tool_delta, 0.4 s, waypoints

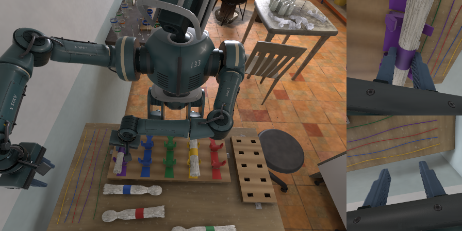R -382 549 146, 0 100 1, -2 1 -100, 46. L -208 701 299, -34 94 1, -94 -34 2, 25. Base. Camera 771, 2 83 56, 100 -2 0

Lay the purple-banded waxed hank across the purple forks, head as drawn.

R500500500 L501498503501501500521 B500500500
